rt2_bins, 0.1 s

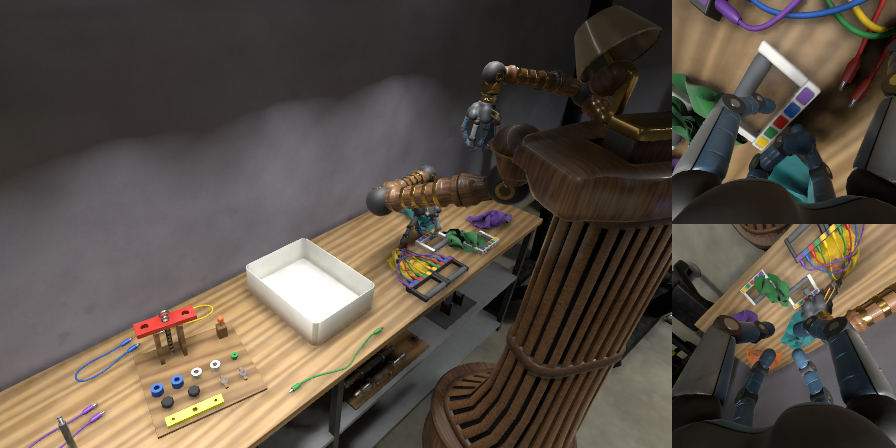R 547 47 486, 0 0 -100, 81 58 0, 44, tips 0 -32 178, 31 0 179, 0 31 178, -32 0 179. L 603 163 39, -18 -9 -98, -37 93 -2, 105, tips 0 150 153, 30 0 179, 0 26 114, -30 0 179. Base. Camera -899 1093 1170, 80 -26 -54, -28 -96 5

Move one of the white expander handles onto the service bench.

0 128 128 128 128 128 128 198 128 128 128 128 128 128 128 128 128 128 128 128 128 128 125 128 128 128 118 128 128 128 128 128 128 128 128 128 128 128 128 128 128 128
